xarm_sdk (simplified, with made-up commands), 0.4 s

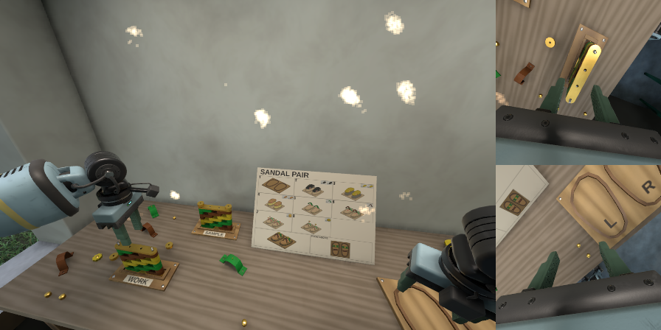R 425 -299 180, 23 -13 -96, -52 -85 -1, 66. L 478 399 169, 0 1 -100, -98 -18 0, 44. Base. Camera 193 15 549, 89 15 -43, 16 -99 0
right.set_servo_cartesian([424.7, -299.3, 180.1, -179.7, -15.4, -31.3])
right.set_gripper_position(513)
left.set_servo_cartesian([478.1, 398.5, 169.2, 179.9, 0.3, -79.6])
left.set_gripper_position(343)
base.move(0.0, 0.0, 0.0)

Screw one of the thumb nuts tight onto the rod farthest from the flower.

right.set_servo_cartesian([424.9, -299.2, 180.0, -179.7, -15.3, -31.3])
left.set_servo_cartesian([489.4, 396.7, 164.2, 179.9, 0.5, -44.1])
base.move(-0.1, 0.0, 0.0)
